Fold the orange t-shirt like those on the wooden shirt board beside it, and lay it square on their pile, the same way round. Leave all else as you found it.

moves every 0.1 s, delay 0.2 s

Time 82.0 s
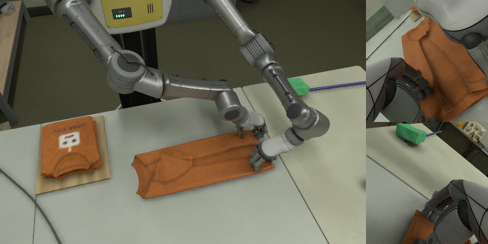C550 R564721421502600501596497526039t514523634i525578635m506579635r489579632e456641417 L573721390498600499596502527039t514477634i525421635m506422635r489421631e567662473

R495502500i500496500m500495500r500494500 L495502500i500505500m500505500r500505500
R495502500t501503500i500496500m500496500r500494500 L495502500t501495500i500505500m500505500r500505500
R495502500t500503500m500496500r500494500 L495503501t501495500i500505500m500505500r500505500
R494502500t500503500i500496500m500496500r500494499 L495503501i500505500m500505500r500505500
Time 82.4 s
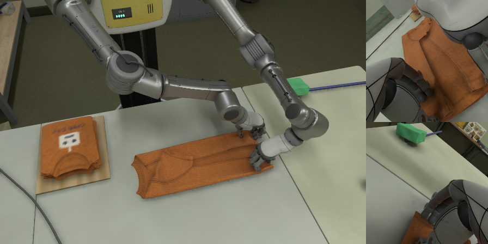C550 R563721421502600501596497526031t515526634i524574635m506573635r489571632e455641416 L572721390498600499596502527031t515474634i525427635m506427635r489427631e567663473

R494502500t500503500i500496500m500496500r500494499 L495503501t501495500i500505500m500505500r500505500
R494502500t500503500m500496500r500494500 L495503500t501495500i500505500m500505500r500505500
R495502500i500496500m500496500 L495503500t501495500i500506500m500505500r500505500
R495502500t500502501m500496501r500495500 L495503500t501495500i500506500m500505500r500505500
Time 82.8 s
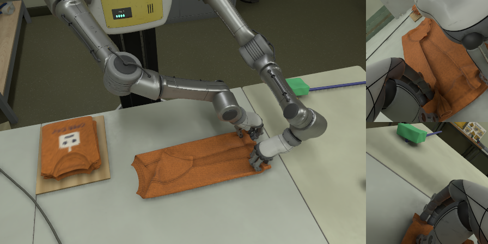C550 R561721421503600501596497526022t515531634i524569635m506569635r489563631e454641414 L571721389498600499596502527021t515470634i525433636m506433635r489434632e567663473

R495502499t500503501i500496501m500496501r500494500 L495503501t501494500i500506500m500505500r500506500
R494502499t500503500i500496500m500495500r500494500 L495503501t501494500i500507500m500506500r500506500
R494503499t501505500i500495500m500495500r500494500 L495503501t501493500i500507500m500506500r500506500
R494503500t501505500i500494500m500495500r500495499 L495503500t500498499i500507499m500506499r500506500
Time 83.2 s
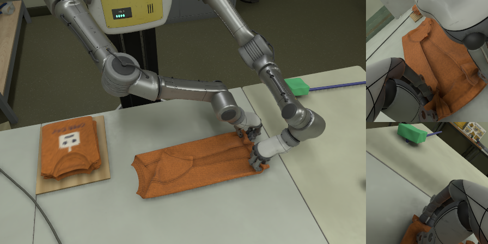C550 R561721420503600501596497526015t516534634i524566635m506564635r489558632e453641413 L569721389498600499596502527012t516467635i525439636m506438636r489440632e566664473

Rm500495500 Li499507498m500507499r500505499
Rt501506500i500493500m500494500 Lm500507499
Rt500502499i500492499m500499499 Lt502486497i498505498m500502498
Ri500491498 Lt503477494i497508497m500503497r500501500
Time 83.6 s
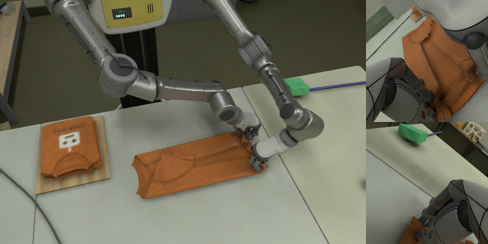C550 R559721420503600501596497526008t516536635i525561636m507560636r489553632e451641412 L568720389498600499596502527007t515468635i525446636m506444636r489447632e566664473

Rt502512497i499492497m500495498 Lt503472491i497511495m500505496
Rt502521494i498490496m500492498 Lt503474492
Rt503528491i497487494m499491497 Lt503475492i497513495
Rt503526490 Lt503475491
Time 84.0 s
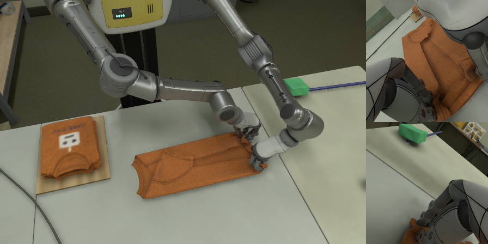C550 R559721420503600501596497526005t516536635i525555636m507559636r489552632e451641412 L568721389498600499596502527002t516464635i525446636m507444635r489448631e566664473

Rt503525491 Lt503475491i497514494
Rt503525491 Lt503475491i498515494m498508497
R498503500500500500500t503525491 Lt503475491
R498501500t503525491i495488495 L499500501t503475491m499508496
R497497500t503525491 L499497501500500500500t503474491m500509496
